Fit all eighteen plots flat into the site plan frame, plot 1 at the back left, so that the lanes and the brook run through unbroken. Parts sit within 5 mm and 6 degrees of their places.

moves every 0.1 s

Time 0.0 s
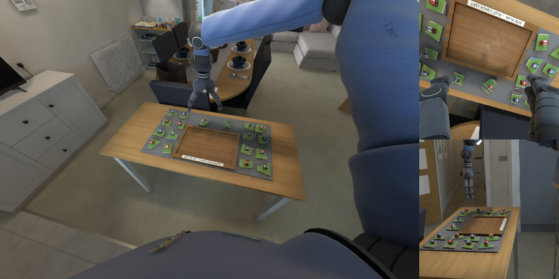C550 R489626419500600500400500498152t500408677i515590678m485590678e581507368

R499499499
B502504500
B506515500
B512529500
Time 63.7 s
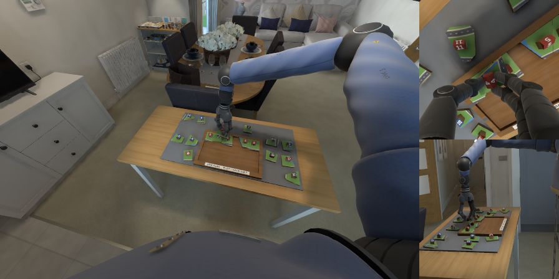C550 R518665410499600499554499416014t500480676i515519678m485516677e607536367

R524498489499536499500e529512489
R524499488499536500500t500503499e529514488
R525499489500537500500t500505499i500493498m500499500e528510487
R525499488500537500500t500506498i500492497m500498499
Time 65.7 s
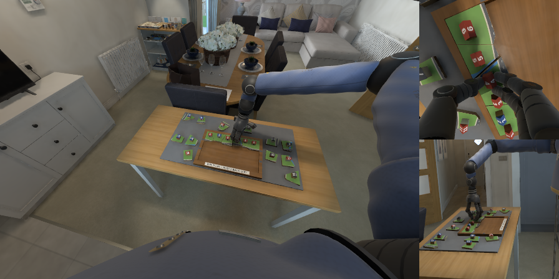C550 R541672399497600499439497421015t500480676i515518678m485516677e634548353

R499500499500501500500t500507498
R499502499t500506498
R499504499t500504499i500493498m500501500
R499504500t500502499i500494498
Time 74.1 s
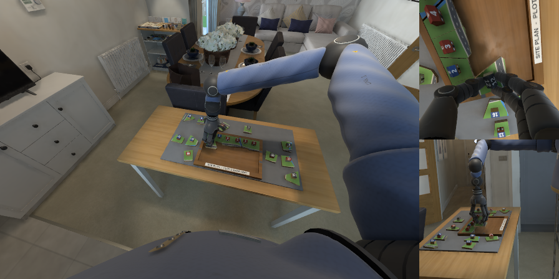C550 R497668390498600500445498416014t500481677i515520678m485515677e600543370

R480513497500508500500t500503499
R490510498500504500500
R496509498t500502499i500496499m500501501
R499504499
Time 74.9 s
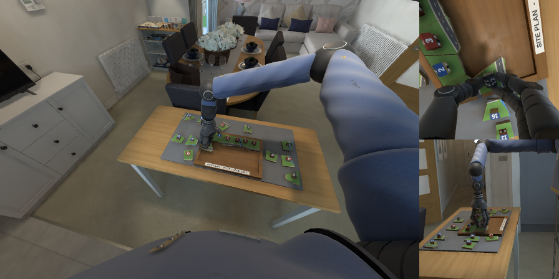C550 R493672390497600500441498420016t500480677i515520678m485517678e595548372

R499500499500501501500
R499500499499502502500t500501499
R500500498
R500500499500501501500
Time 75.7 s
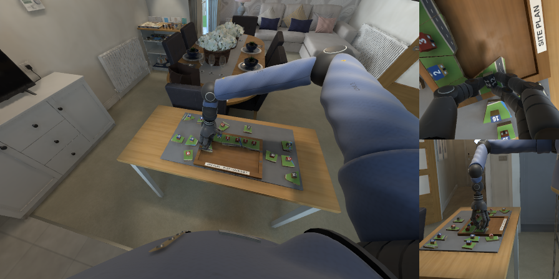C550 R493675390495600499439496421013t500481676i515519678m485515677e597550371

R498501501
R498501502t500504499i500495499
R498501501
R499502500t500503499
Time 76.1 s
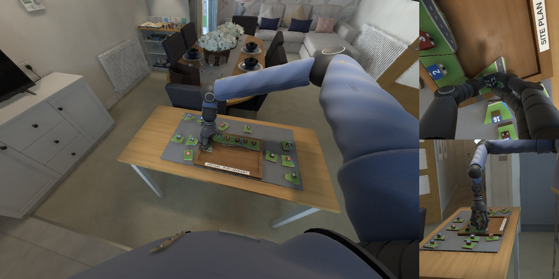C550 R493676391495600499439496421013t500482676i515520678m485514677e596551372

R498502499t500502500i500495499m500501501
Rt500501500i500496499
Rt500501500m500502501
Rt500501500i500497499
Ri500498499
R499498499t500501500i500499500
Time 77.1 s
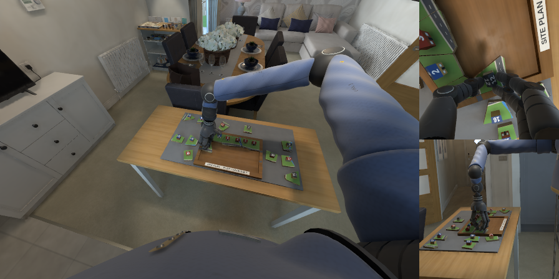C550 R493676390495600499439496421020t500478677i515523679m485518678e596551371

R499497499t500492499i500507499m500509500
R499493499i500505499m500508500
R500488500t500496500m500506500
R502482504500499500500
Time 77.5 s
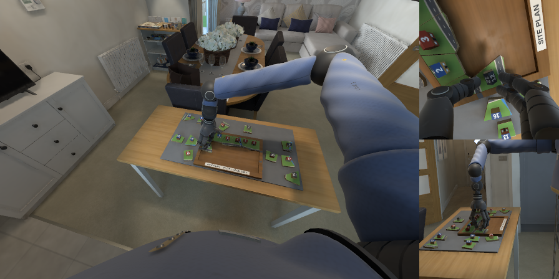C550 R493673391494600499439496421033t500471676i515528678m485526678e597550371

R506479510500498499500
R515483524500495499500
R523489537500493499500i500499500e507486497
R529495546500491498500
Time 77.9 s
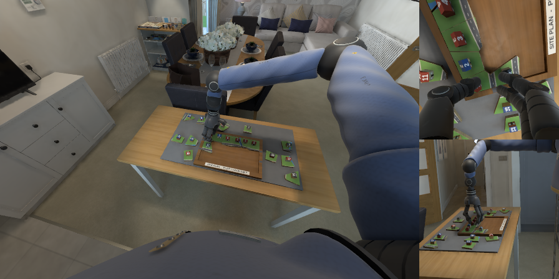C550 R500667403496600499446497416034t500471677i515528678m485527678e600545370

R531497551501490498500
R533500552501490498500
R532499551501490498500
R529499546502491498500
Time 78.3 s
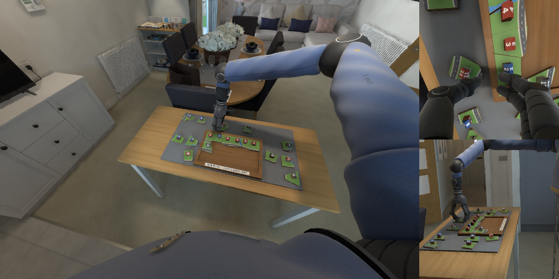C550 R514668425498600499459498409033t500471677i515527678m485527678e600542370

R525501540502492498500e493497502
R518504528501494499500
R511507518501496499500
R504507508
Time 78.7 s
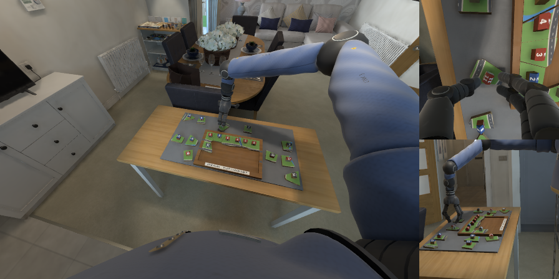C550 R521669436499600499466499406033t500471677i515527678m485527678e598541370

R501506502
hold
hold
R499499498
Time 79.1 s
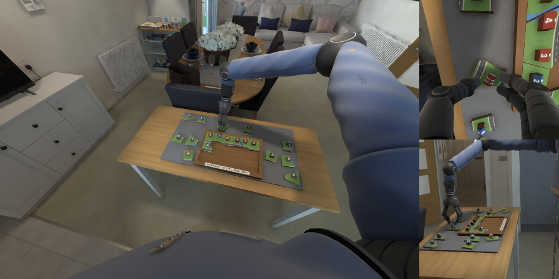C550 R521671436500600500466500406033t500471677i515527678m485527678e598542370

hold
R499499499
hold
R499501499
R499506499
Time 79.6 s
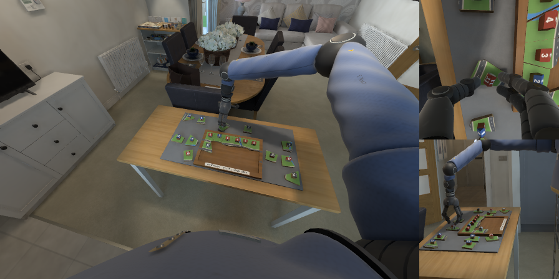C550 R521671436500600500466500406033t500471677i515527678m485527678e598542371

R499511499
R499513499
R499510499
R499506499
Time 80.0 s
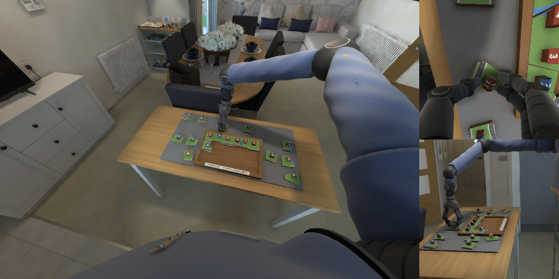C550 R521677436500600500466500406033t500471677i515527678m485527678e597546371

R499502499
hold
hold
R499499499t500504500i500497500m500496500
R499500499t500505500i500496500
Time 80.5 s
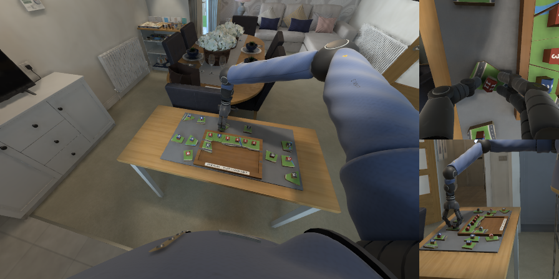C550 R521678436500600500466500406030t500473677i515526678m485525678e597546371

Rt500505500i500496500m500496500
Rt500505500i500496500m500496500
Rt500505500i500496500m500496500
Ri500496500m500496500
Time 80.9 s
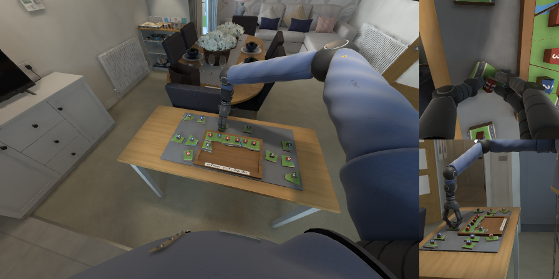C550 R521678436500600500466500406020t500479677i515522678m485521678e597547371

Rt500504499
R499497499t500511495i500493497m500492497
R499493499t500518492i500488495m500486495
R499487499t500513494i500491496m500488495
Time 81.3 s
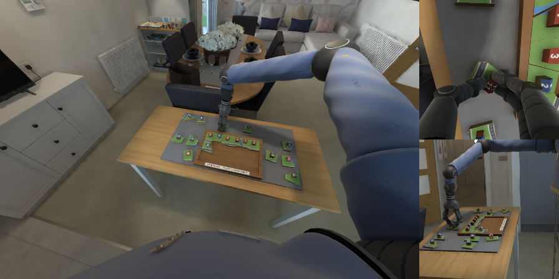C550 R521677436500600500466500406012t500483675i515515676m485521678e597546371

R499480498t500511496i500495499m500486495
R499475496500499500500t500505498i500501501m500489496
R496475486500496500500t500505499m500490497e503485498
R492478475500493499500t500505499e505484497
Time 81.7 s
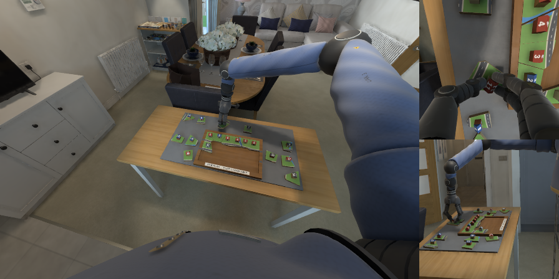C550 R520667433500600500469500405012t500483675i515514676m485521678e599540370

R487486459500488499500t500504499i500501500m500491497e508487496
R483493448499484500500i500502501e509492496
R482497442498483500500m500494498e507495497
R482498442499483499500i500501500m500492497e505496498
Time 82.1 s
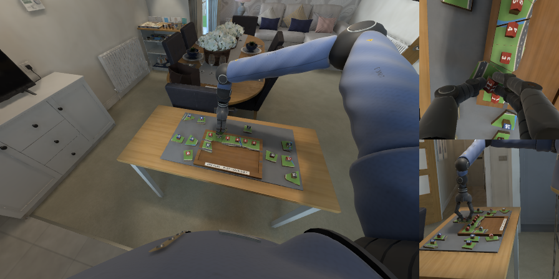C550 R514664412500600500491500400013t500483676i515516677m485521678e603535368

R483499443499483499500t500505498i500498499m500491497e502497499
R484500446499484500500e499499500
R486503456498487500500
R489508467498490500500
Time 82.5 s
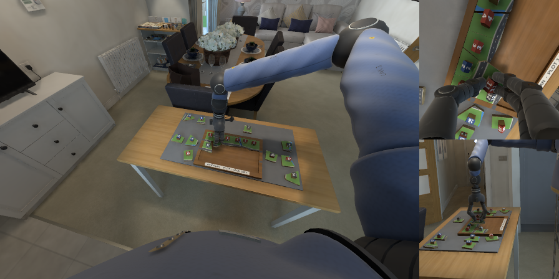C550 R509665393501600500510500401013t500483676i515515676m485521678e603534368

R493513479499494500500
R497514489499497500500
R498511496
R499507498
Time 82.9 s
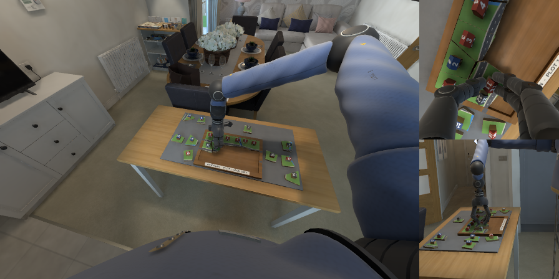C550 R507672387501600499516499401013t500483676i515515676m485521678e602538369

R499503499
hold
hold
R498500500500498501500
R498501500499497503500
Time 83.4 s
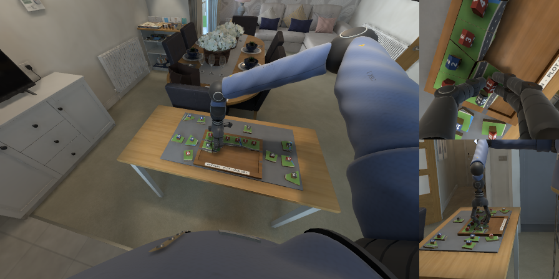C550 R507672388501600499517498402013t500483676i515515676m485521678e602539369

R499501500
R500500500499499501500
R499502499
R498504499
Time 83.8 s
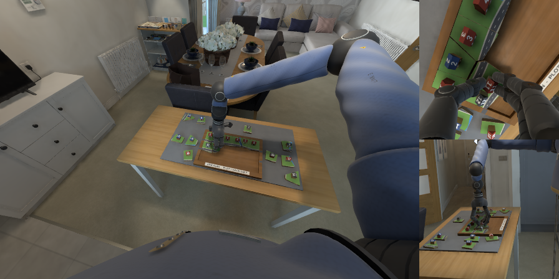C550 R507674388498600497520497402013t500483676i515515676m485520678e603540369

R498504500
R498502502
R498501503
R498501504
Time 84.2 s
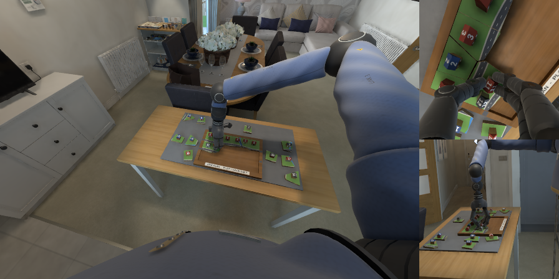C550 R506675389498600497520497402013t500483676i515515676m485520678e602541369

R498502503
R499503500
hold
hold
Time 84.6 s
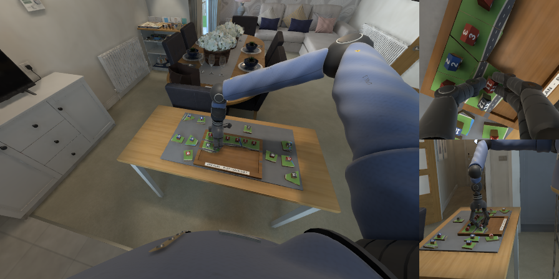C550 R506677390498600497520497402013t500483676i515515676m485520678e602542369

hold
R499498499t500503499i500499500m500495498
Rt500501500i500499500m500499500
R499497499t500498500i500502500m500501500
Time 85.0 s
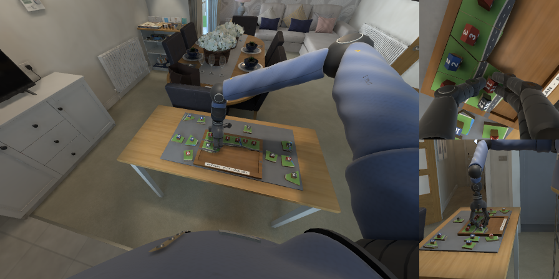C550 R506676390498600497520497402014t500482676i515515676m485521678e602542369

Rt500497500i500503500m500503500
Rt500496500i500505500m500504500
R499497499t500492500i500508501m500507500
R501492499500503499500t500492500i500508501
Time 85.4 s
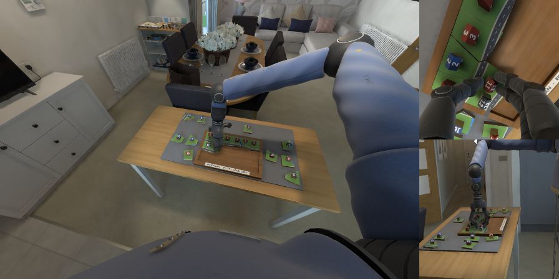C550 R506676390498600497519497402026t500476676i515522677m485527678e602542369

R506487498500507499500i500506501m500502500e507493497
R515482496500517500500i500504501e518492492
R523480494501526500500t500499501
R529483492501533500500
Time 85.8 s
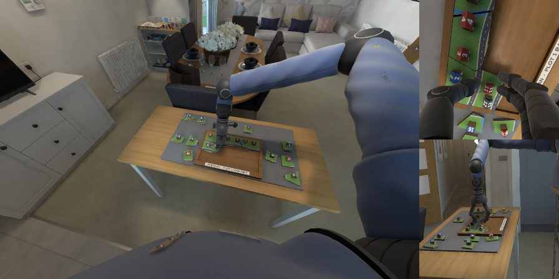C550 R514669388498600499491498400033t500471676i515526678m485528678e610538366

R532489491500536499500i500501500
R532494491499537499500e535505483
R532497491499537499500e531506483
R532499492500537499500e534507481
